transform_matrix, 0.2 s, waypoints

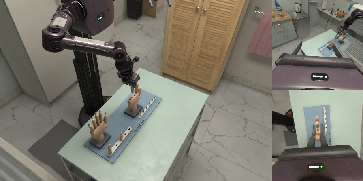R 489 -240 251, 1 34 -94, 100 -4 0, 17. L 415 217 518, 64 -64 -41, -69 -72 5, 110. Base. Camera 968 -987 1107, -36 60 -71, 86 52 0
right matrix: 0.034 0.999 0.014 0.489 0.939 -0.037 0.342 -0.240 0.342 0.002 -0.940 0.251; gripper: 0.017
left matrix: 0.326 -0.691 0.645 0.415 -0.252 -0.721 -0.645 0.217 0.911 0.048 -0.410 0.518; gripper: 0.110
base: 0.000 0.000 0.000

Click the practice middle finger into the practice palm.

right matrix: 0.036 0.999 0.015 0.490 0.939 -0.039 0.341 -0.229 0.341 0.001 -0.940 0.241; gripper: 0.000
left matrix: 0.327 -0.691 0.645 0.416 -0.253 -0.721 -0.645 0.217 0.911 0.048 -0.411 0.518
